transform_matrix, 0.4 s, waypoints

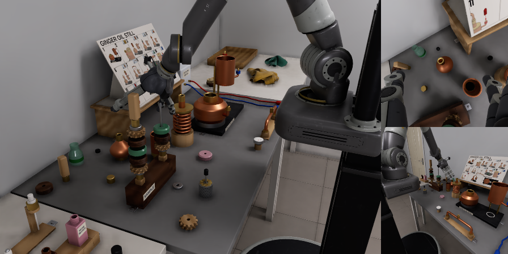R 629 132 1003, 60 -5 -80, -42 -86 -27, 152, tips 0 -93 176, 30 124 158, 0 90 178, -30 124 157. Base. Camera 17 1076 1477, 36 -82 -44, -91 -41 0
matrix: 0.675 -0.423 0.605 0.629 -0.501 -0.864 -0.045 0.132 0.542 -0.272 -0.795 1.003; gripper: 0.152; thumb: 0.000 -0.093 0.176; index: 0.030 0.124 0.158; middle: 0.000 0.090 0.178; ring: -0.030 0.124 0.157
base: 0.000 0.000 0.000

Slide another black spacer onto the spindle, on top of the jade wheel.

matrix: 0.510 -0.573 0.641 0.722 -0.769 -0.638 0.042 0.036 0.385 -0.514 -0.767 0.912; thumb: 0.000 -0.092 0.176; index: 0.030 0.125 0.157; middle: 0.000 0.091 0.178; ring: -0.030 0.124 0.158
